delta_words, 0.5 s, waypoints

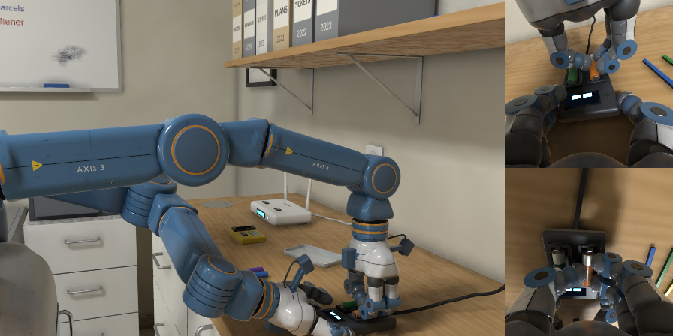R 196 346 778, 1 100 -3, 37 -4 -93, 3, tips 0 -13 108, 15 12 111, -16 12 111. L 127 362 765, 85 39 35, 33 14 -93, 67, tips 0 46 116, 15 -36 116, -15 -50 117. Camera 387, 0 15 99, 100 -1 0

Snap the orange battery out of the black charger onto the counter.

R up 11 tipnear 5 tipright 2 close 3t500511491i500489491m501489491 L right 0 tipaway 0 close 15t500490499i500500500m501516499
